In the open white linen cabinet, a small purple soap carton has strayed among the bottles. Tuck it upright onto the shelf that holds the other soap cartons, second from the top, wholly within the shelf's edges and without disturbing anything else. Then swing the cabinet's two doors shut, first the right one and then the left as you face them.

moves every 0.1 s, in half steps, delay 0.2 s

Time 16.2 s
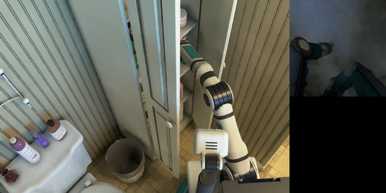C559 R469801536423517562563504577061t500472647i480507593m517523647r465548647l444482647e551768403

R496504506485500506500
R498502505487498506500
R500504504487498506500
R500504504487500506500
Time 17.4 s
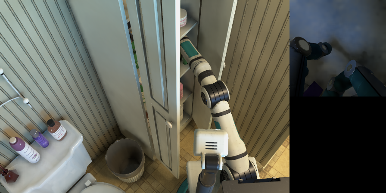C559 R467806540420524555560533573061t500472647i480507593m517523647r465548647l444482647e549776410

R501506502489502505500
R502506504488502503500
R501502502488502503500
R503502503488502503500
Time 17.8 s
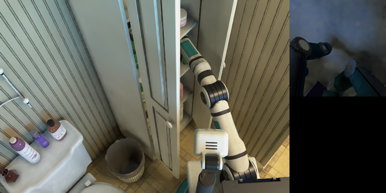C559 R466807541420526554560541569061t500472647i480507593m517523647r465548647l444482647e549778411

R503504503490502502500
R505506502490502502500
R504504500490504502500
R503506503489504500500
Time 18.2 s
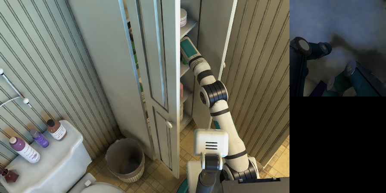C559 R467809542420529553560547564061t500472647i480507593m517523647r465548647l444482647e549780413

R503506503491502499500
R503504501496502500500
hold
hold
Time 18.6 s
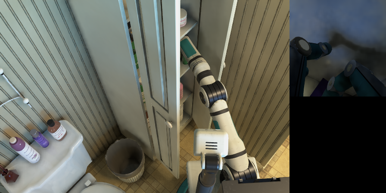C559 R467811543422533553562552559061t500472647i480507593m517523647r465548647l444482647e549782413

hold
hold
hold
R503496497
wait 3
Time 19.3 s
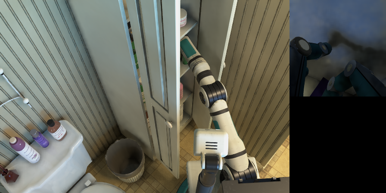C559 R467811543422533553562552559061t500472647i480507593m517523647r465548647l444482647e549781413

R502502499498500496500
R501508502497502493500
R502512504495502489500
R504514505495502489500
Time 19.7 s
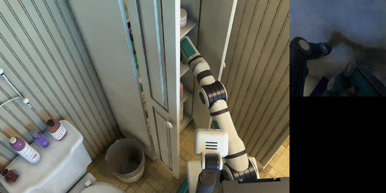C559 R467812543423536553564551558061t500472647i480507593m517523647r465548647l444482647e548782414

R506514504495502489500
R505514502495502489500
R504514500497502488500
R504514498497500488500
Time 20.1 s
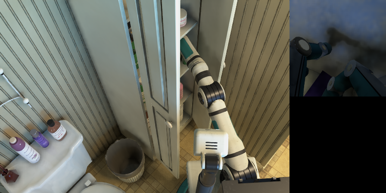C559 R468816545427545552569547555061t500472647i480507593m517523647r465548647l444482647e547786415

R501516497497500488500
R501514497497502488500
R499512498499502487500
R500514496499500487500
